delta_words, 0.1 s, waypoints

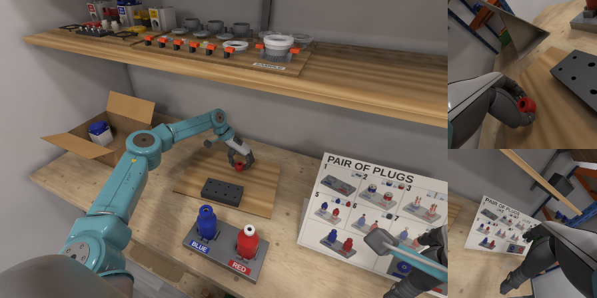R 266 326 122, 1 99 14, 80 -10 60, 96, tips 15 -12 123, 21 106 124, 4 106 125. L 63 617 624, 1 100 0, -96 1 27, 33, tips 15 -22 124, 21 -71 125, 4 -70 125. Base. Camera 668, 0 65 76, 100 0 0

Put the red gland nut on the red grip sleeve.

R right 0 tipaway 0 L up 58 near 45 tipaway 0 close 14t501488497i500508498m500504499 B500500500
